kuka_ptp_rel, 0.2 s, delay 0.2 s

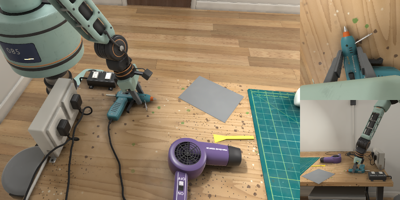R joints -36 61 29 109 -105 12 61, 284 502 6, 0 35 -94, 100 -1 0, 33. Torso joints 167. Camera 845 628 629, -67 -11 -74, -14 99 -2

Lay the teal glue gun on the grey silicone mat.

PTP_REL {A1 -2.17, A2 -2.06, A3 -0.26, A4 -1.22, A5 13.04, A6 0.02, A7 -9.10}
GRIP(1.0)
